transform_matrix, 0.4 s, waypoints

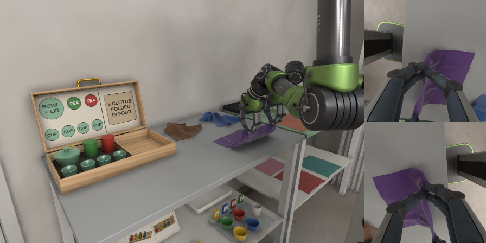R 344 -86 948, 0 0 -100, -100 8 0, 0, tips 0 -5 145, 12 8 146, -12 6 147. L 342 93 948, 1 0 -100, 99 10 1, 0, tips 0 4 145, 12 -6 146, -12 -7 147. Base. Camera -204 841 1290, 76 -57 -32, -60 -80 -1
right matrix: -0.077 -0.997 0.000 0.344 -0.997 0.077 0.002 -0.086 -0.002 0.000 -1.000 0.948; gripper: 0.000; thumb: 0.000 -0.005 0.145; index: 0.012 0.008 0.146; middle: -0.012 0.006 0.147
left matrix: -0.102 0.995 0.006 0.342 0.995 0.102 0.001 0.093 0.000 0.006 -1.000 0.948; gripper: 0.000; thumb: 0.000 0.004 0.145; index: 0.012 -0.006 0.146; middle: -0.012 -0.007 0.147
base: 0.000 0.000 0.000

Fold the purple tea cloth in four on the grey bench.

right matrix: -0.070 -0.998 -0.006 0.366 -0.998 0.070 -0.008 -0.085 0.008 0.005 -1.000 0.949; thumb: 0.000 0.018 0.131; index: 0.012 -0.008 0.137; middle: -0.012 -0.013 0.137
left matrix: -0.103 0.995 0.004 0.361 0.995 0.103 -0.002 0.094 -0.003 0.004 -1.000 0.949; thumb: 0.000 -0.019 0.131; index: 0.012 0.012 0.137; middle: -0.012 0.011 0.138
